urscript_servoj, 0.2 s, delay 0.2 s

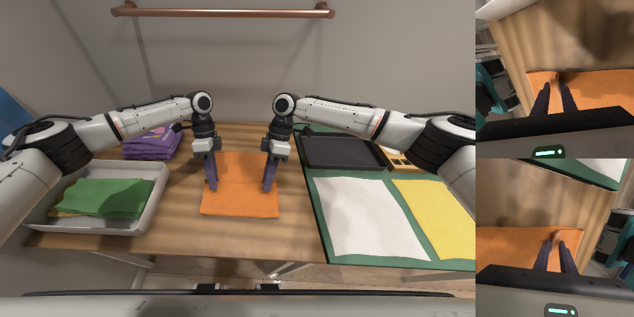R joints 80 25 -92 76 107 -91 -35, 425 -95 810, -42 14 -90, -90 4 43, 22. L joints 77 20 -87 70 103 -97 -40, 432 81 810, -44 -10 -89, 90 -5 -44, 25. Torso joints 314. Base. Head 0 50. Camera 147 0 1279, 64 0 -77, 0 -100 0
servoj([1.3938, 0.4323, -1.6023, 1.3300, 1.8701, -1.5916, -0.6144]) # right
rq_move(211) # right
servoj([1.3417, 0.3421, -1.5117, 1.2263, 1.7947, -1.6874, -0.7023]) # left
rq_move(206) # left
set_torso([0.314])
set_base([0.000, 0.000, 0.0000])
set_head([0.0013, 0.8720])

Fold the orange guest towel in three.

servoj([1.3918, 0.4246, -1.6013, 1.3152, 1.8757, -1.5991, -0.6194]) # right
rq_move(176) # right
rq_move(176) # left
set_base([0.000, 0.000, -0.0002])
